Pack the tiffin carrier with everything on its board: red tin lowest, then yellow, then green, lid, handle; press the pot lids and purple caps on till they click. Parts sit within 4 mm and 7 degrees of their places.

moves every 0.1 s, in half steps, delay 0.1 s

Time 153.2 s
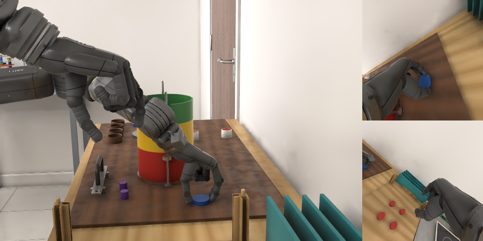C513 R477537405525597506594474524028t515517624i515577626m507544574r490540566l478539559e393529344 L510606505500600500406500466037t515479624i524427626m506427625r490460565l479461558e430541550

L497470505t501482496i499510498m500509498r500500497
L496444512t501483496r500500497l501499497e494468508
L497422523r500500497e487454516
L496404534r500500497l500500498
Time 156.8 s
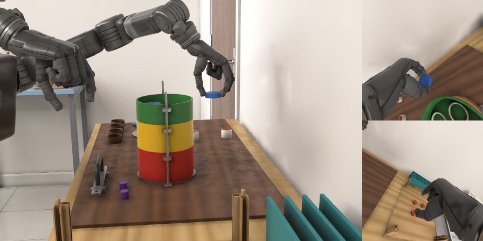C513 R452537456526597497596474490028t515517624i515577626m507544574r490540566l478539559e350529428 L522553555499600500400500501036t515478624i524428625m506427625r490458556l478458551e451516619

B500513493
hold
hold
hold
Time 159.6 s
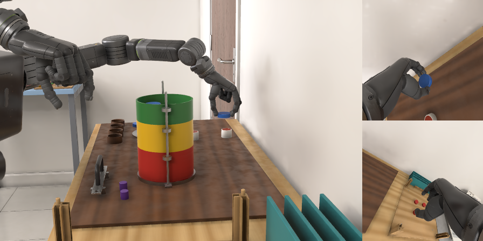C513 R451537458526597497596474488028t515517624i515577626m507544574r490540566l478539559e349528431 L536584626498600502400498494036t515478624i524428625m507427625r490457556l478458551e443536665

L514540593e490516519
L511534574500498500500
L508524549500498500500
L502516522
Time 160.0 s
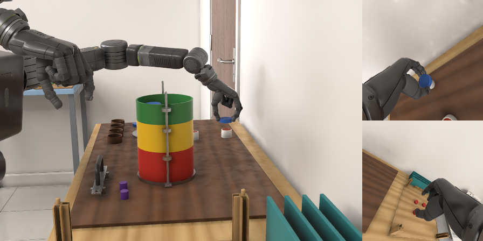C513 R451537458525597497596474488028t515517624i515577626m507544574r490540566l478539559e349528431 L539593643498600503400498492036t515478624i524428625m507427625r490457556l478458551e441539668

L499512506
L498506499
hold
L498498499
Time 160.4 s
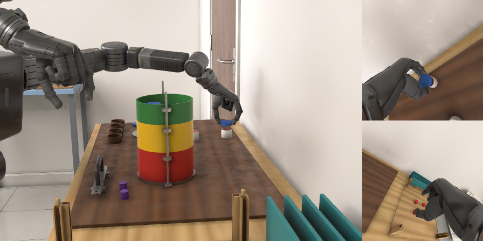C513 R451537458526597497596474488028t515517624i515577626m507544574r490540566l478539559e349528431 L539595645498600503400498492036t515478624i524428625m507427625r490457556l478458551e441540668

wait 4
L497498496
hold
hold
hold
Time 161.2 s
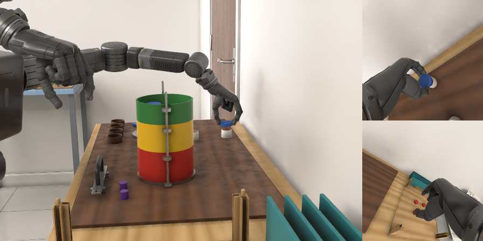C513 R451537458526597497596474488028t515517624i515577626m507544574r490540566l478539559e349528431 L539595644498600503400498492036t515478624i524428625m507427625r490457556l478458551e442540668

L498504499498500499500
L499512497
L498518499498500499500
L498516499498500499500
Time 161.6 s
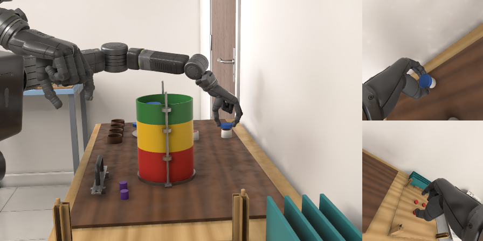C513 R451537458526597497596474488028t515517624i515577626m507544574r490540566l478539559e349528431 L539599644498600502400498492036t515478624i524428625m507427625r490457556l478458551e442541668

L498514499
L498510499
hold
L498500499
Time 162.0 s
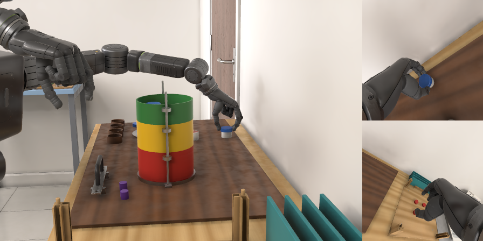C513 R451537458526597497596474488028t515517624i515577626m507544574r490540566l478539559e349528431 L539601643498600501400499492036t515478624i524428625m507427625r490457556l478458551e442542668

hold
hold
L497498501
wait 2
Lt500491499i500504500m500505499
Lt499500500i500501500m500501500
Lt500501500i500499500m500499500
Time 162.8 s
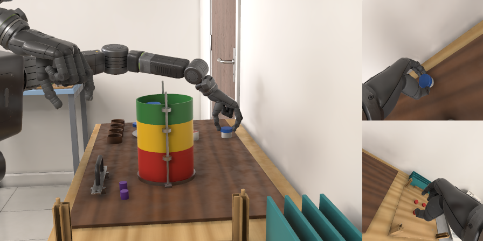C513 R451537458526597497596474488028t515517624i515577626m507544574r490540566l478539559e349528431 L539601644498600501400499492038t515480625i524427626m507427625r490457556l478458551e442542668

Lt500501500i500498500m500498500
Lt500501500i500497500m500498500
Lt500502500i500497500m500497500
Lt500505500i500495500m500495500r500501502l500501503
Li499496500m500496500r500502506
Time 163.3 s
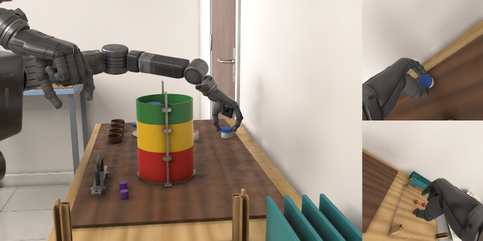C513 R451537458525597497596474488028t515517624i515577626m507544574r490540566l478539559e349528431 L539601644498600501400498492045t515483625i524423626m507423625r490457557l478459551e442542668

Lr500501505l501502506
Lr500501503l501501503
L498488499r500500502
L498474499r500500502l500500502
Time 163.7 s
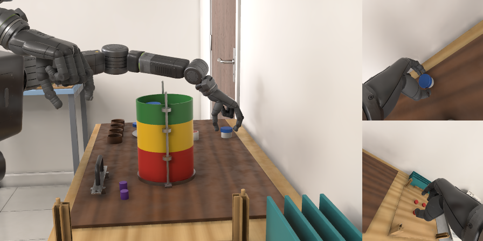C513 R451537458526597497596474488028t515517624i515577626m507544574r490540566l478539559e349528431 L539601644498600501400498492050t515486625i523421626m507421625r490459562l479460556e442542668

L501470503500494500500r500500502
L505476507500484500500r500500502
L511486510499474497500r500500502l500500502
L515494510499468497500
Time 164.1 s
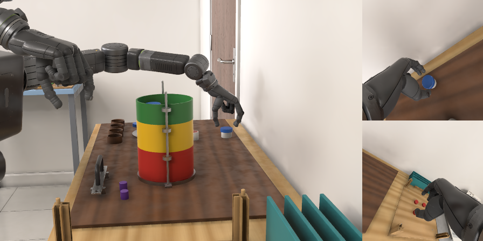C513 R451537458526597497596474488028t515517624i515577626m507544574r490540566l478539559e349528431 L540596645498600501401499485050t515486625i523421626m507421625r490459564l478461558e442541667

L516498513501464498500
L514498512500464500500r500501501l501500501
L513498514500464500500e519492467
L513498514501466498500
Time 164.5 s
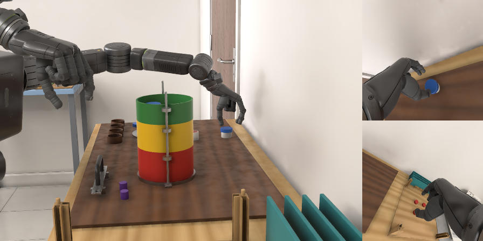C513 R451537458525597497596474488028t515517624i515577626m507544574r490540566l478539559e349529431 L543596647499600500408499460050t515486625i523421626m507421625r490460566l479461560e446540661

L512496511501470498500
L507496508501478498500
L503500506500488500500
L501502503
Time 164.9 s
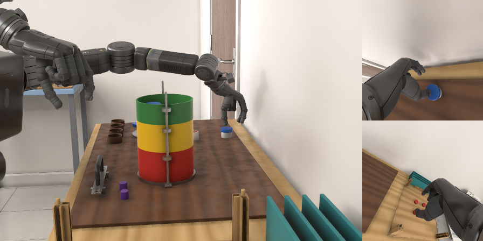C513 R451537458525597497596474488028t515517624i515577626m507544574r490540566l478539559e349529431 L546596649500600500418500443050t515486625i523421626m507421625r490460566l479461560e449540656

L500506500
L498506499
L497508501
L497512501
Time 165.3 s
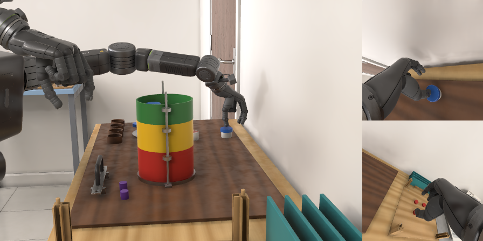C513 R451537458526597497596474488028t515517624i515577626m507544574r490540566l478539559e349529431 L546598649500600500418500443050t515486625i523421626m507421625r490460566l479461560e449541656

L497516501
L497522501
L497530501
L499536502t501500500
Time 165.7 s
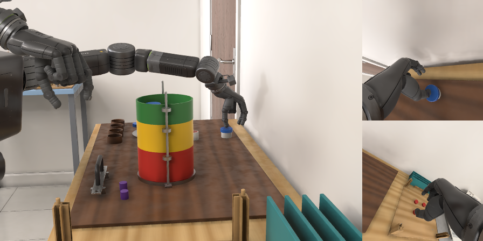C513 R450537457526597497596474488028t515517624i515577626m507544574r490540566l478539559e350528431 L546599649500600499418499443050t514485624i523421626m507421625r490460566l479461560e450542655

L498538504
L498538504
Lt503501501
Lt503502502
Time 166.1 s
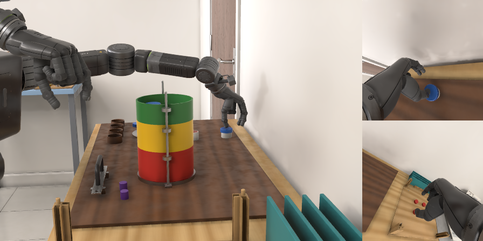C513 R450537457526597497596474488028t515517624i515577626m507544574r490540566l478539559e350529431 L546599649499600498418498443048t513484623i523421626m507421625r490460566l479461560e450542655

hold
L500534504t503503502
L500524504
L500512504t504504502
L501498503t503504501
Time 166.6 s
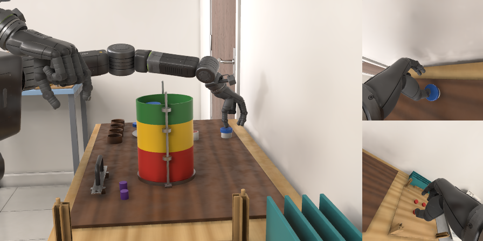C513 R450537458526597497596474488028t515517624i515577626m507544574r490540566l478539559e350529431 L546599649499600498418498443049t515485625i523421626m507421625r490460566l479461560e450542655

L499488502
L498484499502504496500
L494482499502512496500t499500500
L489488494501522498500t498498499
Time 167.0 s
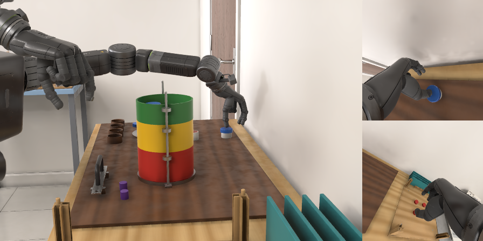C513 R451537458525597497596474488028t515517624i515577626m507544574r490540566l478539559e349529431 L546597649499600499417499445052t517488625i523421626m507421625r490460566l479461560e449541657

L485494490501530498500e483492527
L482500486500536500500
L479500484500538500500
L479500484500536500500
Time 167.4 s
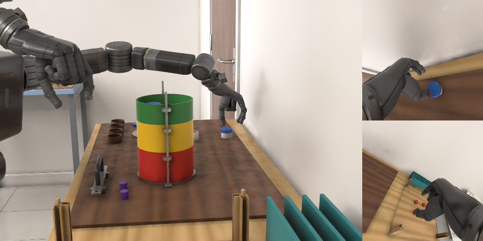C513 R451537458526597497596474488028t515517624i515577626m507544574r490540566l478539559e349529431 L543596647500600500407500464050t515486624i523421626m507421625r490460566l479461560e445540664

L479500484498536499500
L482504486498532499500
L485510490500524500500
L490520493500514500500
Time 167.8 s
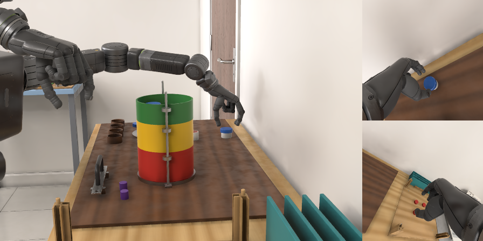C513 R451537458526597497596474488028t515517624i515577626m507544574r490540566l478539559e349528431 L540597644500600500401500487050t515486624i523421626m507421625r490460566l479461560e441541669

L495524497
L497518501
hold
hold
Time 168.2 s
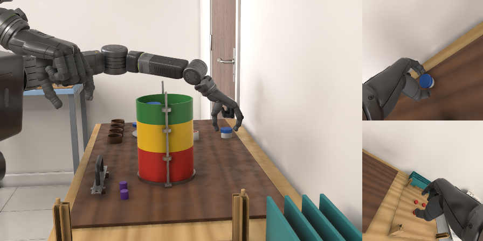C513 R451537458526597497596474488028t515517624i515577626m507544574r490540566l478539559e349529431 L539601643500600500400500491050t515486624i523421626m507421625r490460566l479461560e441543669

hold
Lt500495500i500505500m500505500
hold
Li500505500m500505500
Lt500496500i500506500m500505500
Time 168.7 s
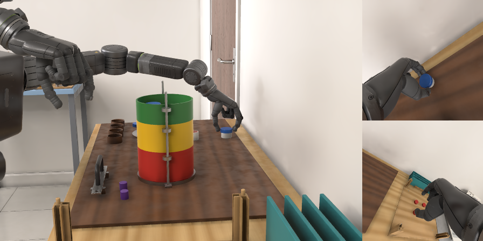C513 R451537458526597497596474488028t515517624i515577626m507544574r490540566l478539559e349529431 L539601643500600500400500491041t516482624i523425626m507425625r490460566l479461560e441543669

Li500506500m500505500
Lt500501500i500501500m500505500
Lt500497499i500503499m500501499
Lt500489499i500505499m500503499r500500498l500500498
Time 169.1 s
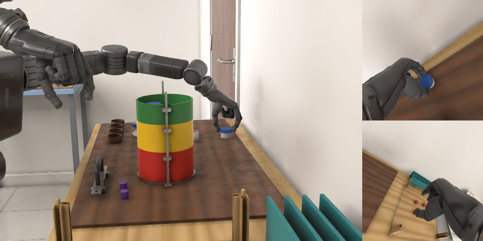C513 R451537458526597497596474488028t515517624i515577626m507544574r490540566l478539559e349529431 L539601643500600500400500491039t515483624i524428626m507429626r490460566l479461560e441543669

Lt501483497i499508498m500505498r500500497
Lr500500497l501500497
L497490496t502484497i499510498m499508498r500500497
L494474490r500500497l501500497
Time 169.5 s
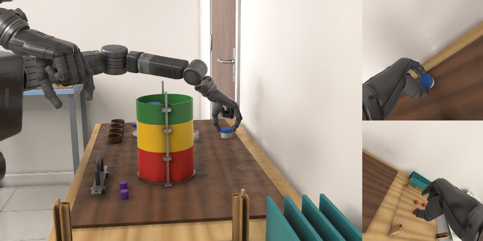C513 R451537458526597497596474488028t515517624i515577626m507544574r490540566l478539559e349529431 L539601643500600500400500491036t515480624i524428625m506429625r490460563l479461557e441543669

L483454473500504500500t502484497r500500497
L469442452500510500500e495472506
L459436431500514500500t501482496r500499497l500500498
L453432421500514500500l500500498
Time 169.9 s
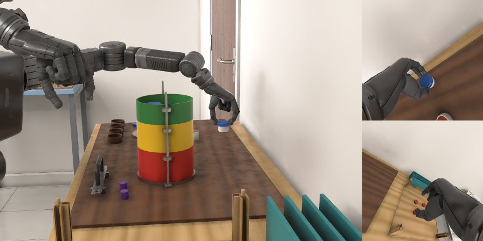C513 R451537458526597497596474488028t515517624i515577626m507544574r490540566l478539559e349528431 L533589632500600500400500499036t515480624i524429625m506430625r490460559l479460554e439538671

L452432416500514500500r500499497l500500498
L450432415500514500500t502482496i498510498l500499498
L450432415499516502500
L450430415499516502500r499499499l500499499e506466485
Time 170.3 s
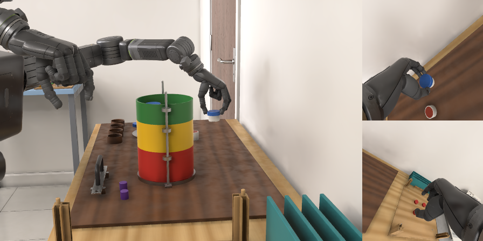C513 R451537458525597497596474488028t515517624i515577626m507544574r490540566l478539559e349528431 L524577617500600500400500507036t515480624i524428625m506430625r490459557l479460552e439534670

L452430416500514500500e508464477
L450430415500514500500e511466474
L449434417501514503500r500498499l500499499e513470471
L452430416500516500500e513464466
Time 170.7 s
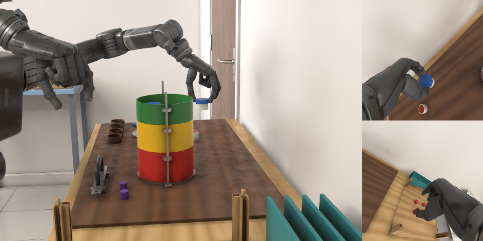C513 R451537458526597497596474488028t515517624i515577626m507544574r490540566l478539559e349528431 L513561597500600500402500519036t515480624i523428625m506430625r490457556l478459551e441526665

L451432418500516500500e513462462
L449432417499514502500e514460456
L451432418499514502500e511456454
L450432415500514500500
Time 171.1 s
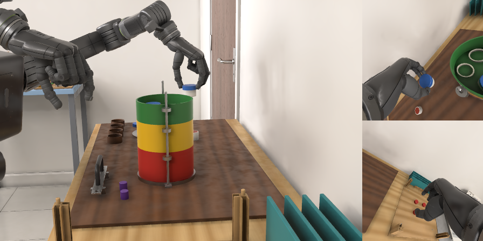C513 R451537458526597497596474488028t515517624i515577626m507544574r490540566l478539559e349528431 L504550582500600500404500528036t515480624i523428625m506430625r490457556l478458550e443518657

L452430416500514500500
L452430416498516499500
L451432418498516499500
L450432419500514500500
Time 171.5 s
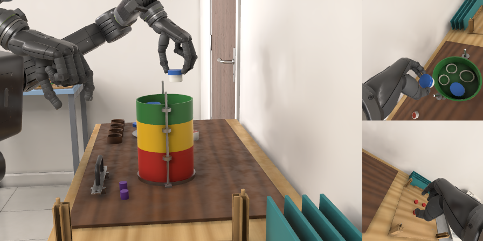C513 R451537458525597497596474488028t515517624i515577626m507544574r490540566l478539559e349528431 L494536564500600500408500538036t515480624i523428625m506430625r490457556l478458550e445510645

L449438417499516502500e499458434
L447450411499520502500e497462433
L454490424500520500500
L470548450500520500500
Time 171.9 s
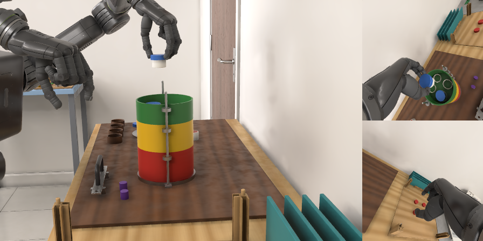C513 R450537457526597497596474488028t515517624i515577626m507544574r490540566l478539559e349528431 L484527547500600501413500550036t515480624i523428625m506430625r490457556l478458550e445503632

L484594478498518499500
L496614495498516499500e524554524
L498600504498510499500e517542520
L496576503
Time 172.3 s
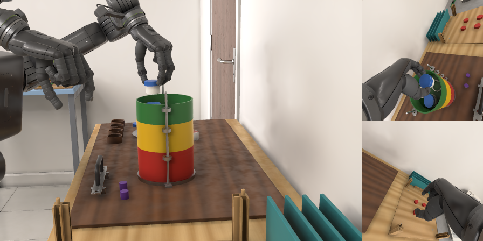C513 R451537458525597497596474488028t515517624i515577626m507544574r490540566l478539559e350529431 L483548544500600500419500559036t515480624i523428625m506430625r490457556l478458550e449512635

L496546500
L497526501
L500510504
L500504504
